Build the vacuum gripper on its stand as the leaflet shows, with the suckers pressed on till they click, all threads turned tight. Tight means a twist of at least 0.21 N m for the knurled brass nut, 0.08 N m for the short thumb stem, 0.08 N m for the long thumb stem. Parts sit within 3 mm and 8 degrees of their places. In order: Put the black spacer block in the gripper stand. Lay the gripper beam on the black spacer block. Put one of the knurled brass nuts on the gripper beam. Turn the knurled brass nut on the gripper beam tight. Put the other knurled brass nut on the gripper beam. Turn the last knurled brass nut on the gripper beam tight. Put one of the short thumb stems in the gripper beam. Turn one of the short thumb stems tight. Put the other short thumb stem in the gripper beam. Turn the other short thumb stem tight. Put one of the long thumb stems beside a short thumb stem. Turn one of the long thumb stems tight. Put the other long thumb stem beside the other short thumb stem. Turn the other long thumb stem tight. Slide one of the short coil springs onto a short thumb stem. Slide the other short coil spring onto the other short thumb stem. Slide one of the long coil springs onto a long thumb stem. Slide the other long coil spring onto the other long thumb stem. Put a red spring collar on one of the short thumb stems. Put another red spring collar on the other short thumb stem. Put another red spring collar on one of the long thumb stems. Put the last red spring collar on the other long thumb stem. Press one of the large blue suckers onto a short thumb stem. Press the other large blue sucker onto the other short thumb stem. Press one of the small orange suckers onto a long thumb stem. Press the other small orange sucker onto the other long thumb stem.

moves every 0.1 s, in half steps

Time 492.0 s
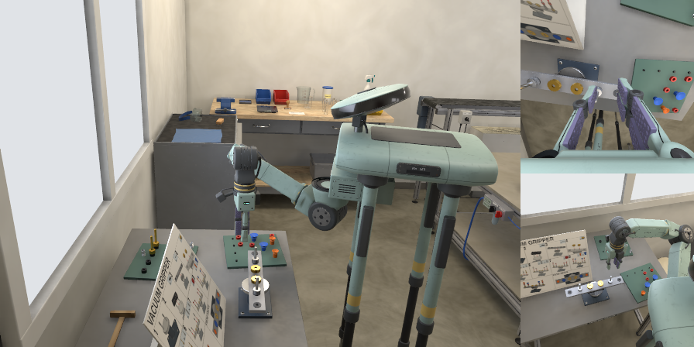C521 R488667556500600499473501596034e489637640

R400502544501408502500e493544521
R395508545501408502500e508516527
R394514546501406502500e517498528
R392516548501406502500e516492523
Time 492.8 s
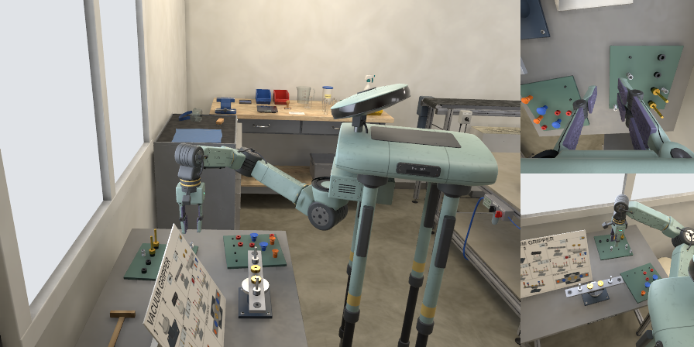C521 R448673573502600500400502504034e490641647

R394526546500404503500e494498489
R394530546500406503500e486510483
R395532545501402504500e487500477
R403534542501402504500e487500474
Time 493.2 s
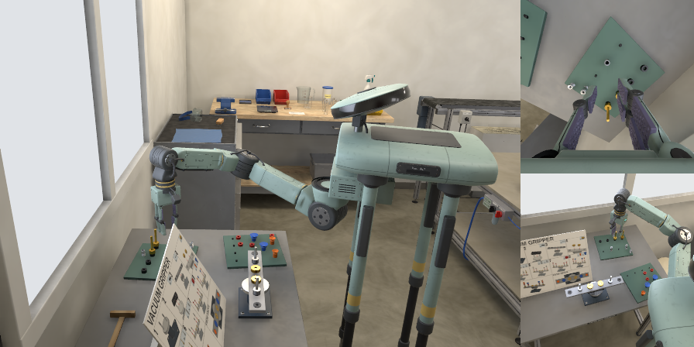C521 R426679582502600500421501439034e488642643

R416528536501406504500
R433526528500412503500
R451524522500426503500
R470518514500450503500
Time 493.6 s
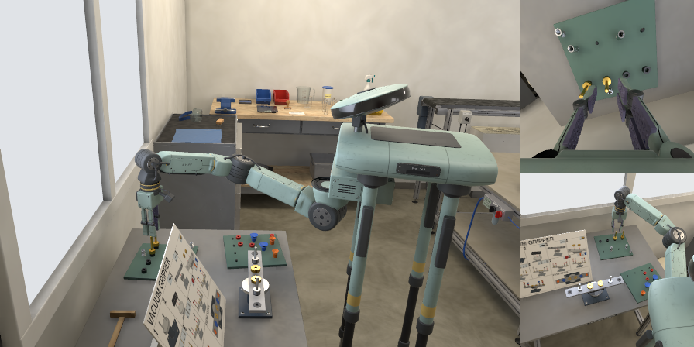C521 R411685589501600499475500403034e484645637

R487510506502474503500
R494506502
R497502500501498502500
hold
hold
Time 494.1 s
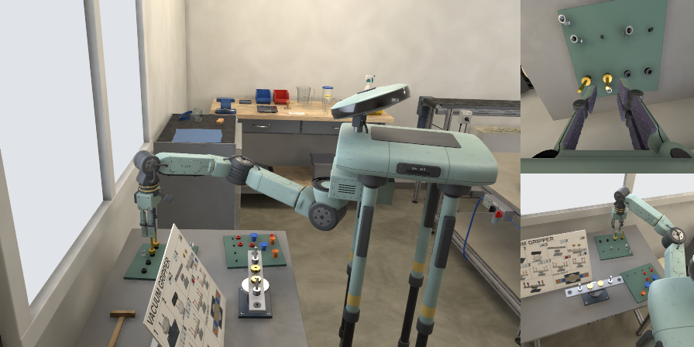C521 R410686589500600500483500401034e484646637

hold
R500510500
R500522500
R498538501
R498544501
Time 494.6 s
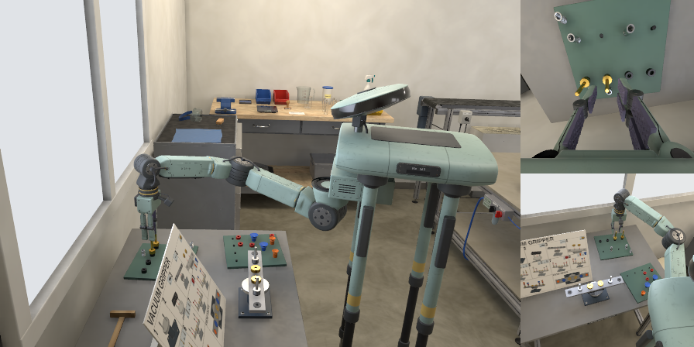C521 R410690589500600500483500401034e483648638

R498552501
R500550500
R501546502
R500540500
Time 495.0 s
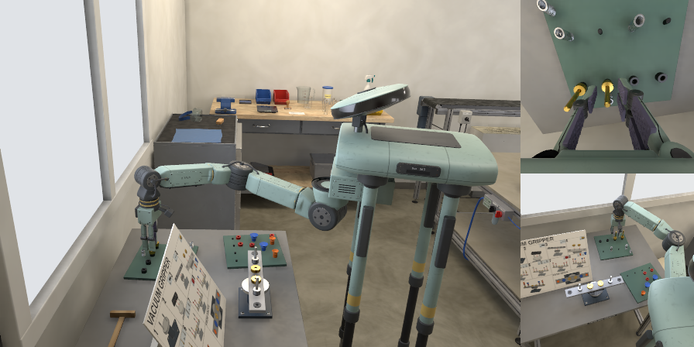C521 R410700589500600500483500401034e483653640

R500530500
R500520500
R500508500
R500502500
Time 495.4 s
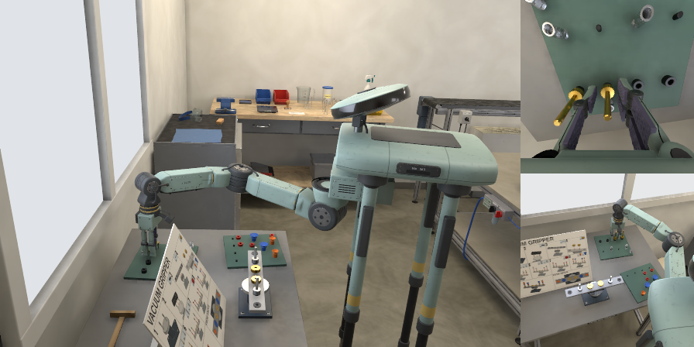C521 R410705589500600500483500401034e483656640

R500500500500500500466
hold
hold
hold
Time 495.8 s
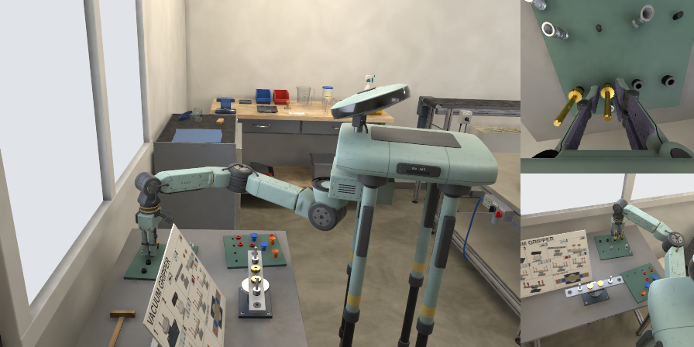C521 R410705589500600500483500401025e483656640

hold
hold
hold
hold
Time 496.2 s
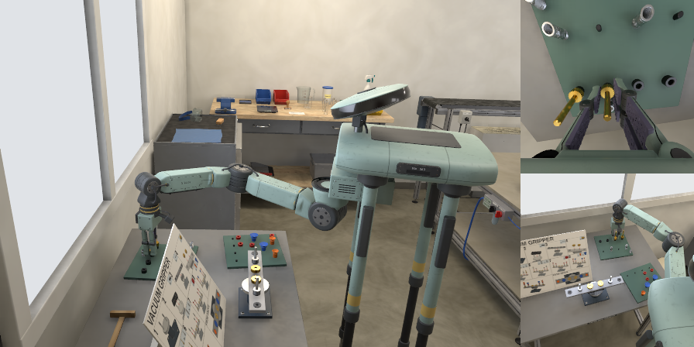C521 R410705589500600500483500401020e483656640

R500488500
R502472499
R506450495498496501500
R513434487500490500500
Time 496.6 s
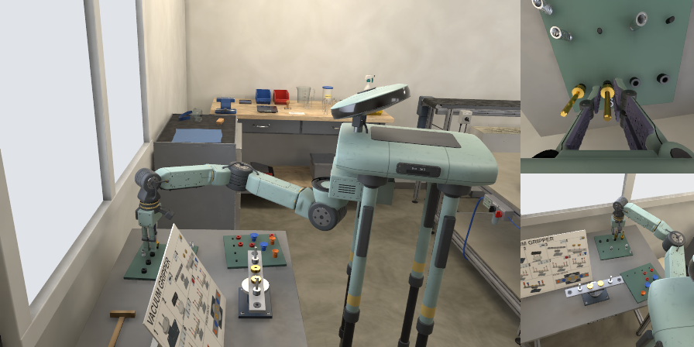C521 R410701589500600500483500401020e484653640

R530422471500478500500
R548420449500468500500
R566426432500462500500
R577434423500460497500
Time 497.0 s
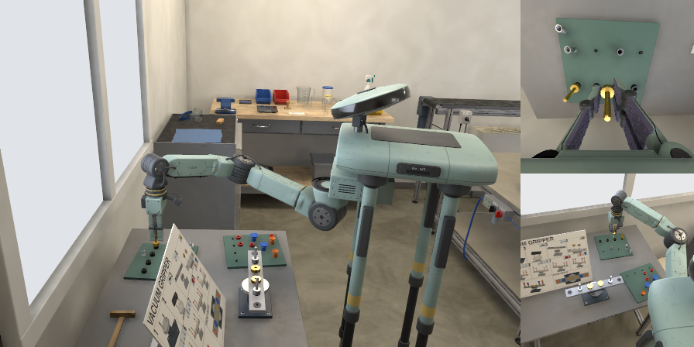C521 R417686582499600500500500400020e485645639

R583444418500458497500
R585452414500458497500
R587460413499458498500
R587464413499460498500
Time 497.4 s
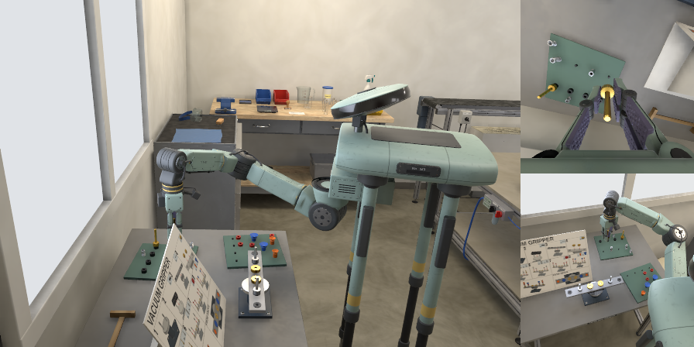C521 R435674565500600500530501405020e485640634

R588468412499460498500
R590472410499458498500
R591478409500458500500
R593480408502458499500
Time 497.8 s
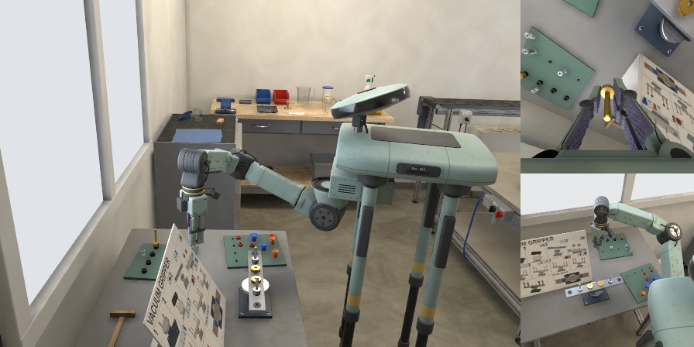C521 R456667544499600500560500420020e483636625

R590484408500458497500
R590486408499458498500
R590492410499460498500
R593496408499458498500
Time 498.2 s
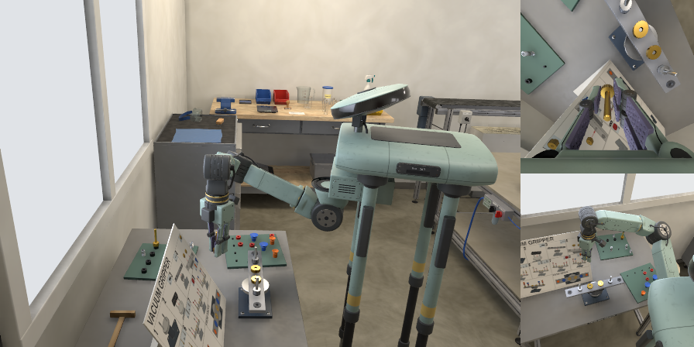C521 R475664525500600500581500442020e481634610

R590504410499458498500
R588512412500460500500
R585522417500460500500
R577532423497458500500
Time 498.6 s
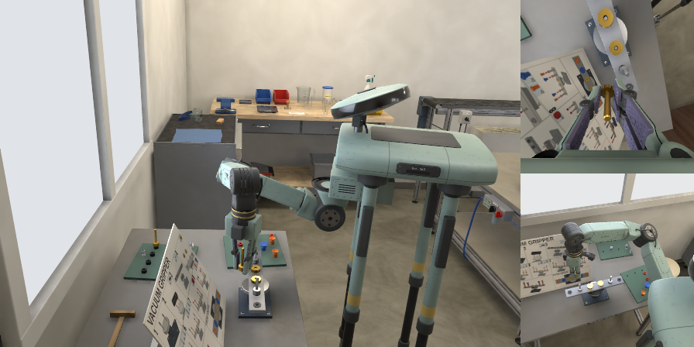C521 R494667507500600501595501468020e481634591

R556542442497460500500
R538546462499466498500
R519540479499476498500
R508528491500486500500
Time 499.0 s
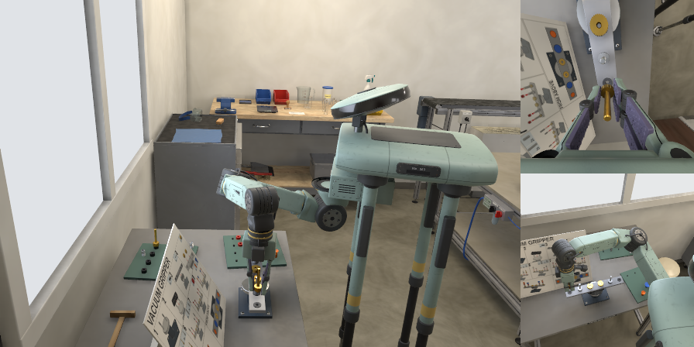C521 R503675498500600500600500492020e481639582

R502514499500494500500
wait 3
R500500500
hold
hold
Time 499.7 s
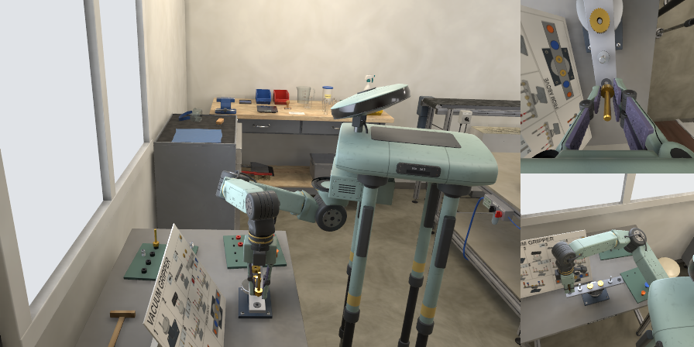C521 R503677497500600500600500495020e480640581

R497518500
R496536498
R497540500
R499530498
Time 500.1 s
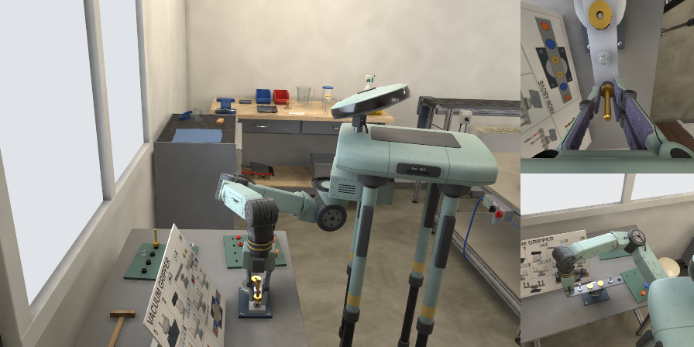C521 R503682497500600500600500495020e480643582

R500514500
hold
R500502500
hold
R500502500498506501500
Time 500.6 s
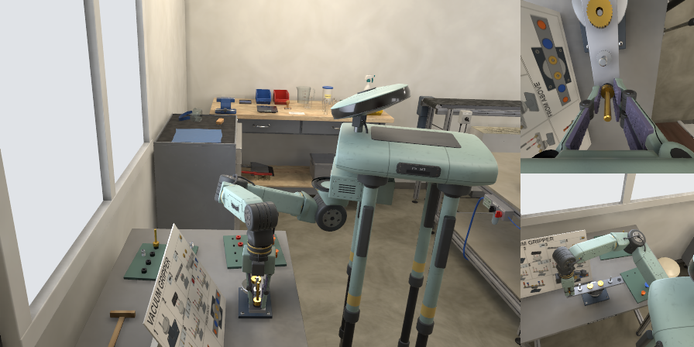C521 R503685497500600500600500495020e479644582

R500502500498542501500
R500502500500582500500
R500502500500604500500
R500502500500610500500
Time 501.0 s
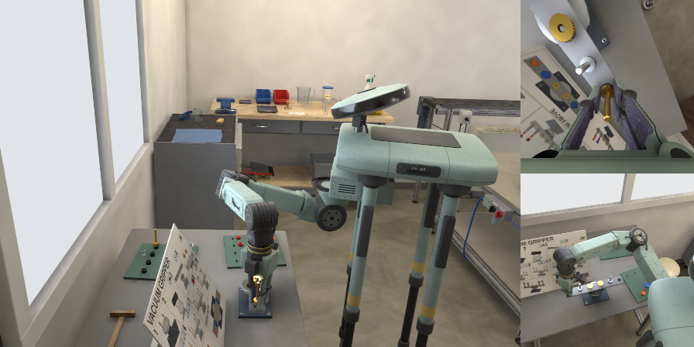C521 R503685497500600500581500441020e480640583

R500502500500610500500
R500502500500610500500
R500502500500608500500e504488505
R500502500500608500500
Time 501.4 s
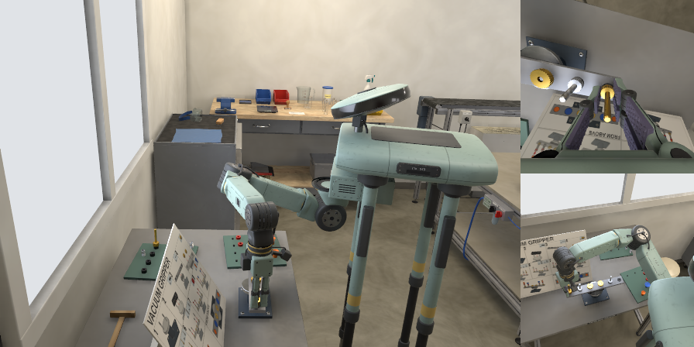C521 R503685497500600500515500401020e482635584

R500502500500608500500e502492503
R500502500500606500500e497506500
R499502498500608500500
R499502498500610500500e497506500
